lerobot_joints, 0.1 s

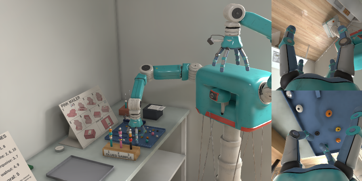R joints 77 61 -92 91 -88 66 76, 489 -316 862, -1 0 -100, -85 52 1, 22, tips 0 -18 111, 96 0 108, 0 18 111, -96 0 109. L joints 150 61 -115 65 -42 115 -46, 402 290 1399, 1 0 -100, 25 -97 1, 126, tips 0 73 123, 73 0 123, 0 -73 123, -73 0 123. Torso joints 463. Base. Camera 1399 1105 1713, -52 -80 -31, -83 55 -4
{"right_j1.pos": 76.9, "right_j2.pos": 60.9, "right_j3.pos": -92.2, "right_j4.pos": 90.9, "right_j5.pos": -87.9, "right_j6.pos": 66.0, "right_j7.pos": 76.2, "right_grip.pos": 17, "right_thumb_x.pos": 0.0, "right_thumb_y.pos": -17.8, "right_thumb_z.pos": 110.9, "right_index_x.pos": 96.3, "right_index_y.pos": 0.0, "right_index_z.pos": 108.2, "right_middle_x.pos": 0.0, "right_middle_y.pos": 17.7, "right_middle_z.pos": 110.9, "right_ring_x.pos": -95.8, "right_ring_y.pos": 0.0, "right_ring_z.pos": 108.9, "left_j1.pos": 150.0, "left_j2.pos": 60.8, "left_j3.pos": -115.4, "left_j4.pos": 64.6, "left_j5.pos": -41.6, "left_j6.pos": 115.2, "left_j7.pos": -45.6, "left_grip.pos": 100, "left_thumb_x.pos": 0.0, "left_thumb_y.pos": 72.7, "left_thumb_z.pos": 123.1, "left_index_x.pos": 72.8, "left_index_y.pos": 0.0, "left_index_z.pos": 123.1, "left_middle_x.pos": 0.0, "left_middle_y.pos": -72.8, "left_middle_z.pos": 123.1, "left_ring_x.pos": -72.8, "left_ring_y.pos": 0.0, "left_ring_z.pos": 123.1, "t1.pos": 462.8, "forward.pos": 0.0, "left.pos": 0.0, "turn_left.pos": 0.0}

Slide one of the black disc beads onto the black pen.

{"right_j1.pos": 76.4, "right_j2.pos": 60.7, "right_j3.pos": -92.3, "right_j4.pos": 90.5, "right_j5.pos": -88.3, "right_j6.pos": 65.5, "right_j7.pos": 76.1, "right_grip.pos": 17, "right_thumb_x.pos": 0.0, "right_thumb_y.pos": -17.7, "right_thumb_z.pos": 110.9, "right_index_x.pos": 95.7, "right_index_y.pos": 0.0, "right_index_z.pos": 108.1, "right_middle_x.pos": 0.0, "right_middle_y.pos": 18.2, "right_middle_z.pos": 110.6, "right_ring_x.pos": -95.8, "right_ring_y.pos": 0.0, "right_ring_z.pos": 107.9, "left_j1.pos": 150.0, "left_j2.pos": 60.8, "left_j3.pos": -115.4, "left_j4.pos": 64.6, "left_j5.pos": -41.6, "left_j6.pos": 115.2, "left_j7.pos": -45.6, "left_grip.pos": 100, "left_thumb_x.pos": 0.0, "left_thumb_y.pos": 72.7, "left_thumb_z.pos": 123.1, "left_index_x.pos": 72.8, "left_index_y.pos": 0.0, "left_index_z.pos": 123.1, "left_middle_x.pos": 0.0, "left_middle_y.pos": -72.8, "left_middle_z.pos": 123.1, "left_ring_x.pos": -72.8, "left_ring_y.pos": 0.0, "left_ring_z.pos": 123.1, "t1.pos": 462.8, "forward.pos": 0.0, "left.pos": 0.0, "turn_left.pos": 0.0}
